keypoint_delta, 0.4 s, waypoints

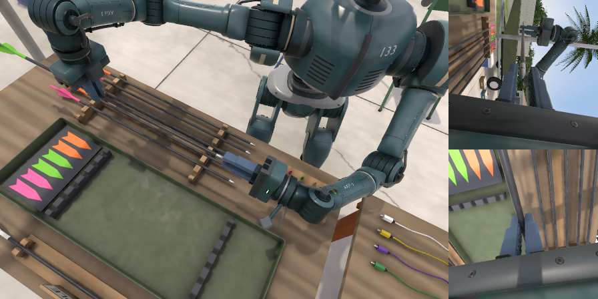R -276 498 427, 0 100 0, 46 0 89, 7. L 53 495 254, -88 0 47, 6 -99 10, 16. Base. Camera 1517, 8 87 49, 100 -9 0

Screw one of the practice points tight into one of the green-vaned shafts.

R501499500504499506497499493 L500499500497506494503498506 B500500500
